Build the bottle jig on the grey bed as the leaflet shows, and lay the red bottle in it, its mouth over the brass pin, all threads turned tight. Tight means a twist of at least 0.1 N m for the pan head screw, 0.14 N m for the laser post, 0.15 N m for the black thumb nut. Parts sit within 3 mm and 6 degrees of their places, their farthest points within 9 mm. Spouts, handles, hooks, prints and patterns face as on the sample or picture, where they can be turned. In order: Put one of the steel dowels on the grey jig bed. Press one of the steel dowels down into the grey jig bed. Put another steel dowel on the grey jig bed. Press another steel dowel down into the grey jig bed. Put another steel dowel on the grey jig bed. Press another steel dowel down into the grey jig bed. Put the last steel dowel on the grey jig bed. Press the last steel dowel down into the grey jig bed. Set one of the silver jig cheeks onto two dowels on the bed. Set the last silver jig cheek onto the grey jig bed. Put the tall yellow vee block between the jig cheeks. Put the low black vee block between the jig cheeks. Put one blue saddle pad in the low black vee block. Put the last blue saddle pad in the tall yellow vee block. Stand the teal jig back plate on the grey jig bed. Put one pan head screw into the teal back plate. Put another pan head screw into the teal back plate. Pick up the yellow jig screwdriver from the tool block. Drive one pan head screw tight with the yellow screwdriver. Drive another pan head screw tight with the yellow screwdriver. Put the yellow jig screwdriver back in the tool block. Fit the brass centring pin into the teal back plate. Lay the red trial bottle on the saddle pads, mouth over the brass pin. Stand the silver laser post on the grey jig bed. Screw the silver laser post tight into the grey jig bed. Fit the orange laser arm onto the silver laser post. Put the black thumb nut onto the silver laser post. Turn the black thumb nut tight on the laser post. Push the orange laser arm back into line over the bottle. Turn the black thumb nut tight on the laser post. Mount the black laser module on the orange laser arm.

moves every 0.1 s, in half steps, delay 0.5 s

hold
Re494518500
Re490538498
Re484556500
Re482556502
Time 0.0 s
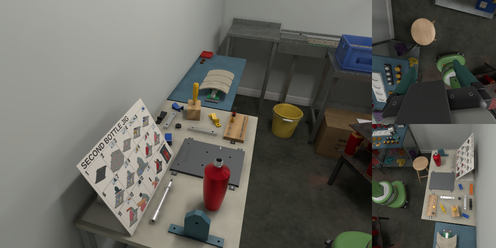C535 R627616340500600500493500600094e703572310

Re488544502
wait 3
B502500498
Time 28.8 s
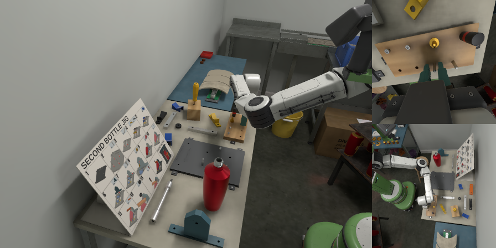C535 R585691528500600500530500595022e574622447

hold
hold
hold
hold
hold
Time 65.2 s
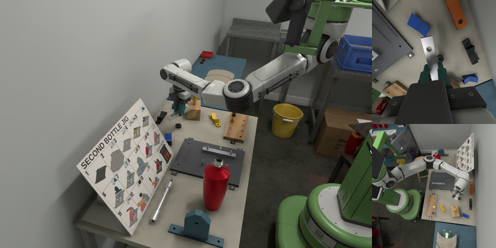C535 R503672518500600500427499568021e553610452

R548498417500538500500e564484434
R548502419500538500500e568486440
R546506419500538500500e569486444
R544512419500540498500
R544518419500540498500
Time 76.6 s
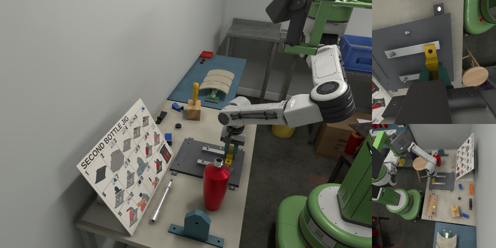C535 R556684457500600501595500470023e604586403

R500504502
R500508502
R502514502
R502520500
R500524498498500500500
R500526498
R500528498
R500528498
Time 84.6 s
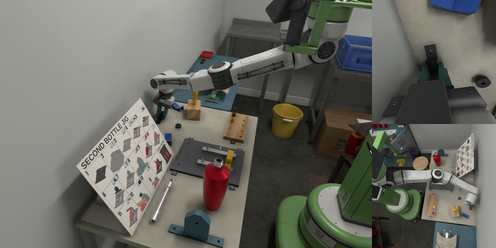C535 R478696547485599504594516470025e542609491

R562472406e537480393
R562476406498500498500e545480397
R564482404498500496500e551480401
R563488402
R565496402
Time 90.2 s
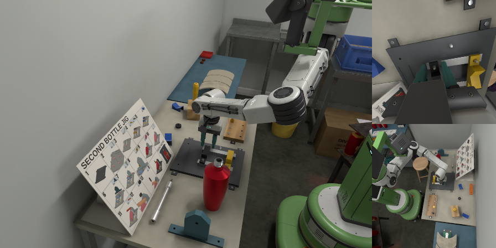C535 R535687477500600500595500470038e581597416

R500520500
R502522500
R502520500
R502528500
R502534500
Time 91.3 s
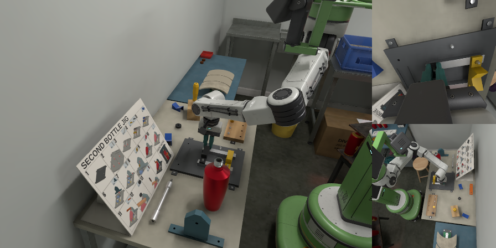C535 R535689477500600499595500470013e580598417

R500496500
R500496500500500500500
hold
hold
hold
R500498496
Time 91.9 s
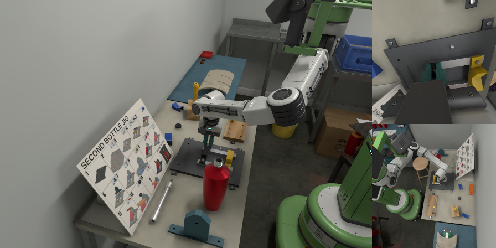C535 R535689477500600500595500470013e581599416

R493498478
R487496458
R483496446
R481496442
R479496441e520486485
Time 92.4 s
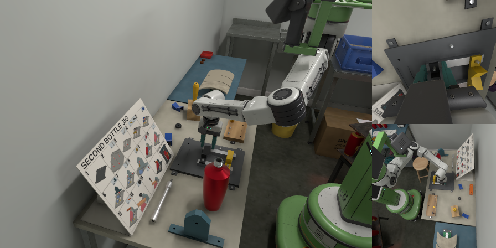C535 R535689477500600500595500470038e581598416

R481496442e518486486
R483498446e516488488
R485498452
R491498472
hold
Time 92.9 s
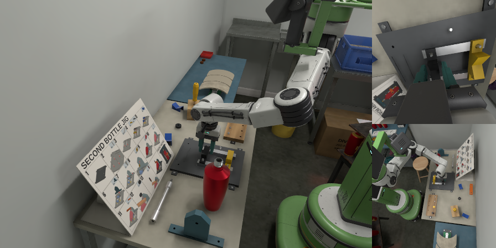C535 R532688467500600500595500470038e585596413

hold
R500500500500500500475
hold
hold
hold
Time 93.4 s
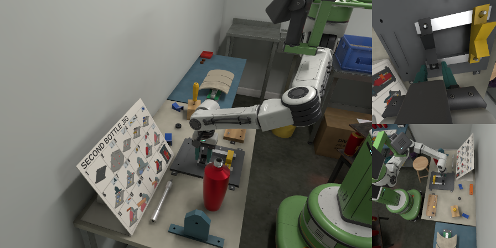C535 R527687454500600500595500470038e589594411

hold
hold
hold
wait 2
R500510500
R502520500
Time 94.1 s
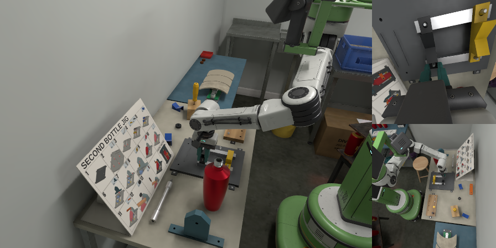C535 R527687454500600500595500470015e589594411

R502522500
R502520500
R502526500
R502534500
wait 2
R502508500
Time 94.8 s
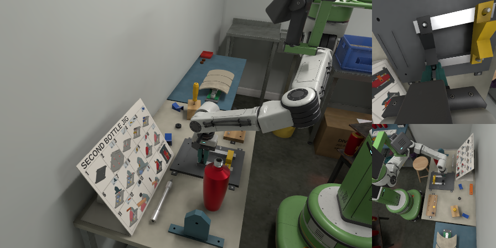C535 R527689454500600500595500470013e589595411

R502482502500500500533
R496454508498498502500
R483434520496496502500e480456501
R465436541492492500500e456474519
R446444563490486500500e433496538
R436458576488482502500
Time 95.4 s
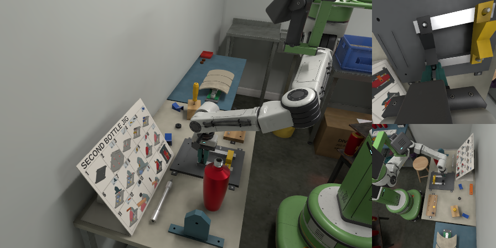C535 R528689454500600500595500470013e589596411

R430468580488482502500
R430482584488482502500
R430496586488484502500
R430512584488484502500
R430526580488482504500e423514606
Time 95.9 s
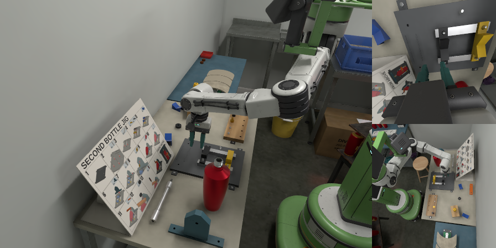C535 R519674464500600494597499478036e581591414

R436540576488482504500e433520610
R442550569488484502500e445530613
R461552547492490502500e466532585
R479548525496494502500
R492534508
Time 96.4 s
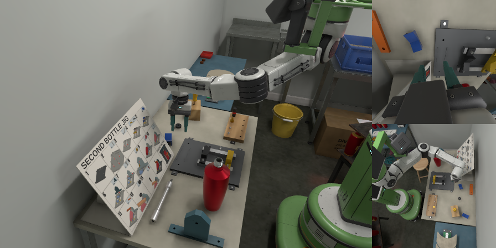C535 R500673486500599483600498494046e557591436

R498520502
R498508500
R500504500
R500502500
hold
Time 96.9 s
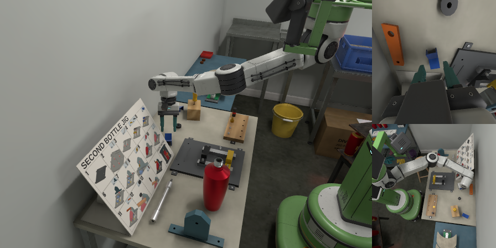C535 R490685499502597476600499505046e545598460

hold
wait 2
R502520500
R502542500
R500552498
R498542498500500502500
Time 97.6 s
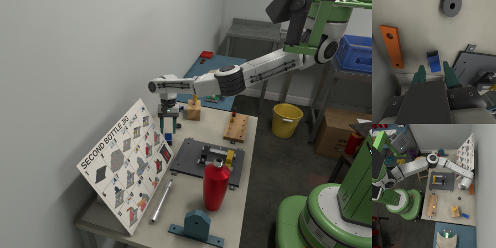C535 R489687499501597476600500504046e545600461

R500526500
hold
hold
R500498500500500500460
R500498500500500500460
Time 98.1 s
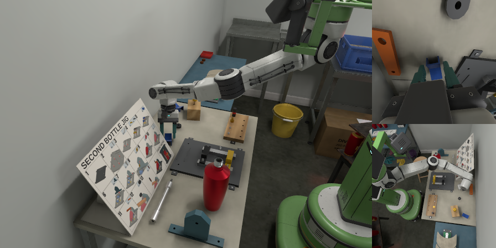C535 R489695499501597476600500504046e546604463

R502500500500500500460
R502500500
hold
R500498500500500500462
R500500500
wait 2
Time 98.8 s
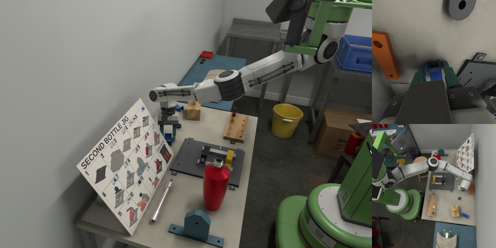C535 R489698499501597476600500505046e546606464

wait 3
R502474500
R506450496e497466476
R523436481500506500500
R543438467500512500500
R561442454500516500500
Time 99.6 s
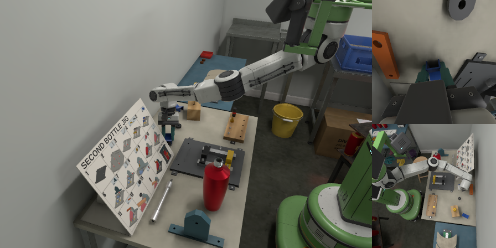C535 R489698499501597476600500505031e546606464

R573446446498518498500
R580456442500518498500e544458413
R584466440500520498500
R588480436500520498500
R590492436500520498500e578502416
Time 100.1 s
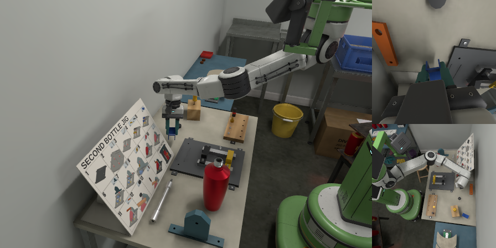C535 R495684494498597476600501499031e548598454

R588500436500520498500e582510424
R580504442500518500500
R555516457500512500500
R531528479500506498500
R512528492
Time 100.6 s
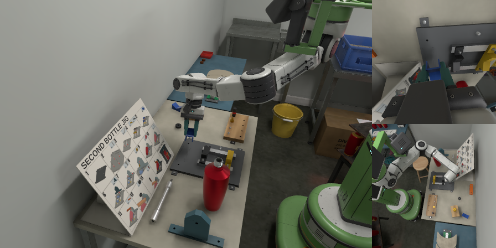C535 R517676479495597476598501481031e561589431

R504518498
R500508500
hold
R500500500
R500500500
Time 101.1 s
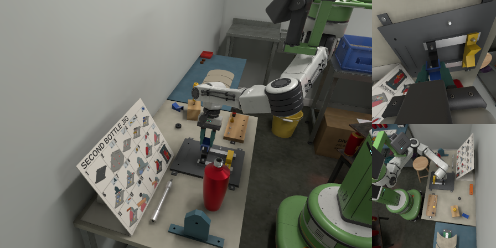C535 R532680468493597477595500470031e577590417

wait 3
R500506500
R498514500498500502500
R500522500
R500528500
R502536500
R502542498
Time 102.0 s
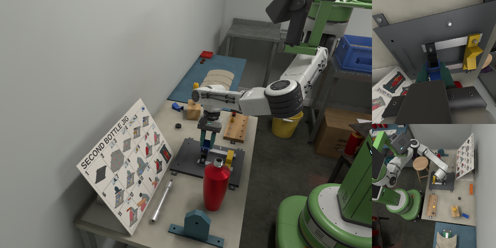C535 R532682468493597477595500470031e577592417

R500520498502500500500
hold
hold
R502504500498500500515
hold
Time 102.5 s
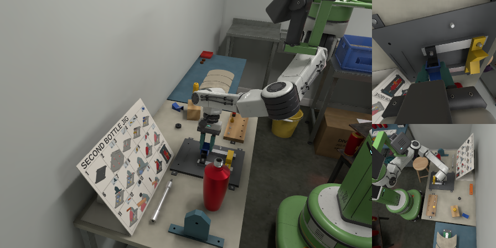C535 R532687468492597476595500470031e576596419

hold
R500504500
hold
hold
hold
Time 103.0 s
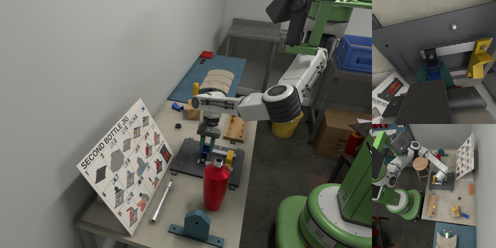C535 R532689468492597477595501470031e577597418

hold
R502474506
R502448514500502500500
R487438524502508498500
R465442533502516496500
R441446544500526496500e457482529
R425450552500534496500e453498539
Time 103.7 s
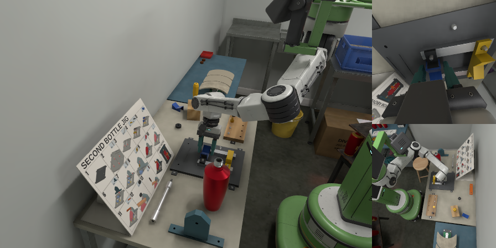C535 R532690468492597476595500470046e577597419

R417454554502538494500e449492545
R415454554502540494500
R413454556502540496500e449490553
R415454556502538496500e453504557
R419456556502538494500
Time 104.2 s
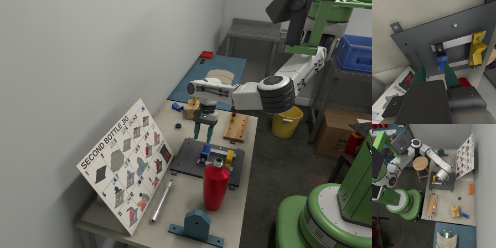C535 R525676475491597478591499459046e571590421

R424458558502540494500
R438464566502540496500
R458470575502538496500
R482482588502538496500
R501490598502538496500e470494559
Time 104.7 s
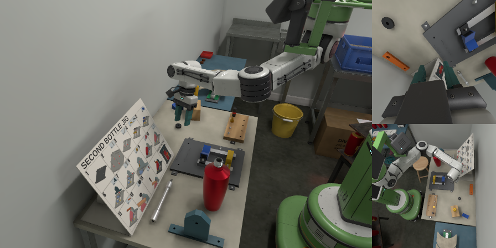C535 R503663489490598483571495430046e557589435

R517498604502540496500e472498561
R523498609502540496500e474502565
R523500611502538494500e476506571
R523500609502538494500e478500573
R523500609502538494500
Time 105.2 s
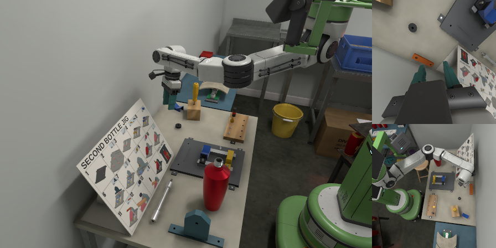C535 R489655508490599488542494410046e546586451

R525498609502538496500
R525500609502538496500
R523504603502538494500
R520520589502538494500
R516538570502538494500e502520562
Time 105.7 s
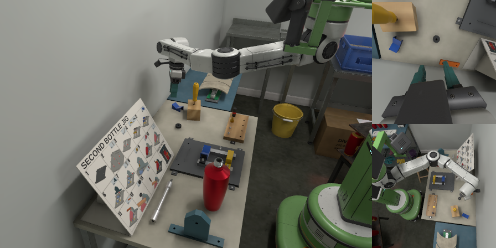C535 R494655536492599493507494400046e540586469

R511564546502538496500e505530548
R507584526502538496500e509544532
R504598510502538494500e513554522
R502598502502534494500e516554518
R500582498502522498500e514544514
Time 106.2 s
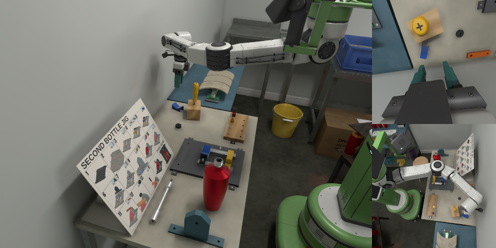C535 R500657564495600497472496404046e537589491

R500560500502512500500
R500536500
R500520500
R500508500
hold
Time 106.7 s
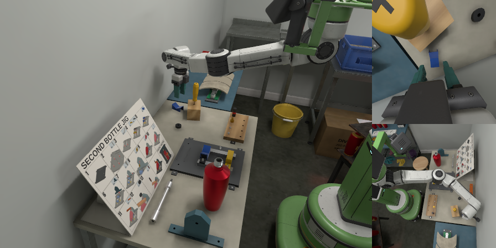C535 R502678570500600499442499419046e540600500

R500500500
hold
hold
hold
hold
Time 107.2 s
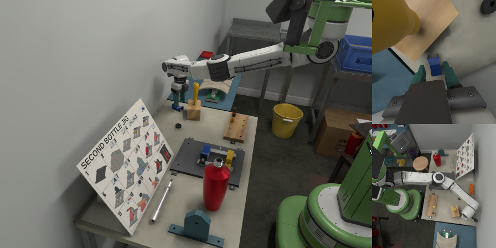C535 R502688570500600500437500422046e542605502

R502520500
R502540498
R502550498
R502544498
R502526500
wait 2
R500498500500500500460
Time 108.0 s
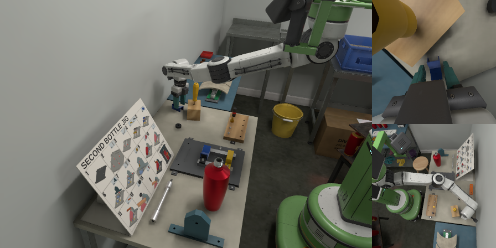C535 R502694570500600500438500422046e543608503

R500500498500500500460
R500500500500500500460
hold
R500498500500500500460
hold
hold
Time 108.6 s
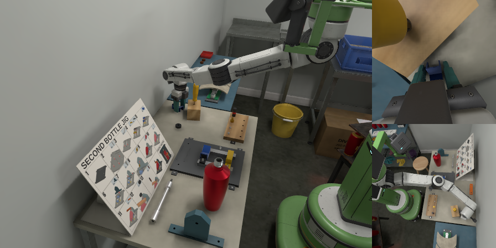C535 R502698570500600500438500422046e544611505

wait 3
R500474500
R500446500500498500500e484468484
R500424500500488500500
R502416500500478500500
R502406498500470500500
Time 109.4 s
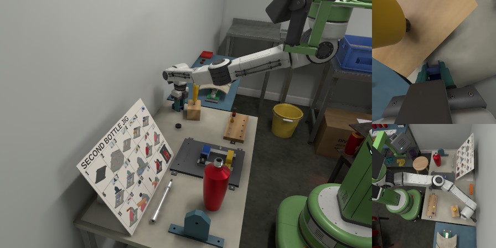C535 R502698570500600500438500422031e544611505

R502404492500464500500
R507418476500462498500e487458460
R509438458500462498500e489462448
R514462434498462500500e498480426
R520482416500462500500e504496412
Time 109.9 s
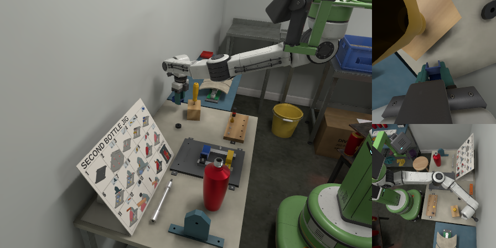C535 R502684570499600500444500417031e541604500

R522494405500462498500e513502400
R525498399500462498500e519500398
R525500397500462498500
R525498397500462500500
R525500397498462500500
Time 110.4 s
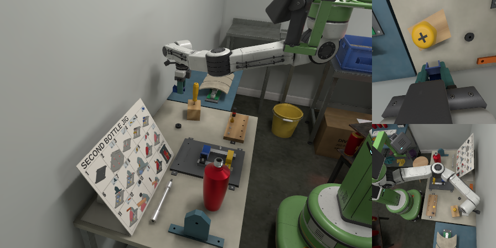C535 R504666562499600500475500403031e538594487

R525500399498462500500
R525500399500462498500
R525500399500462498500e550496415
R527500399500462500500
R529502401500464500500
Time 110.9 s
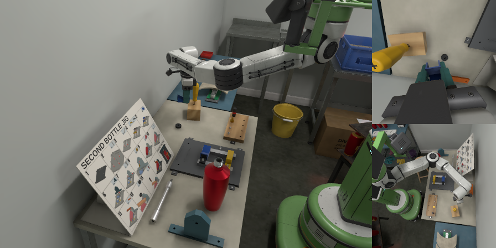C535 R510665535499600501510501400031e544595460

R538506407500464498500
R548508413500462498500
R560512420498462500500
R568516426498462500500
R574520430500462498500e588508442
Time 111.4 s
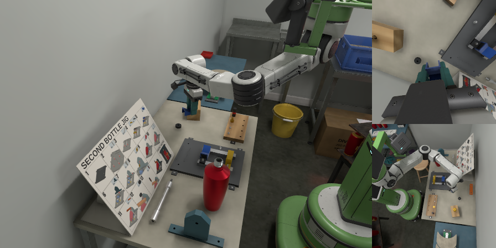C535 R517665508499600500544501410031e557595437

R574520428500462500500
R576518428500462500500
R576520430500462498500
R572520432500464498500
R568522436500466500500
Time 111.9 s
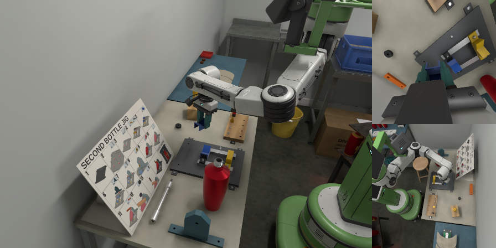C535 R530668486499600500572500430031e577598418

R549530455500476500500
R525534475500488500500
R508528490
R502516496498498498500
R500508500
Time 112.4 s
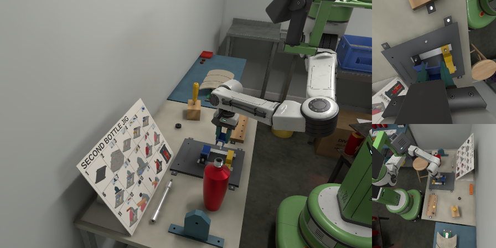C535 R550673467500600500591500459031e605601406

R500504500500500500500
R500502500
hold
hold
hold
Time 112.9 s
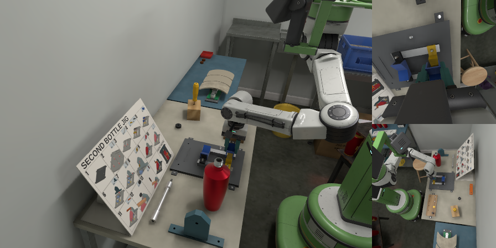C535 R557680460500600500595500470031e616604405

hold
R502506502
R502514502498498500500
R500522502
R500528502
R500530500
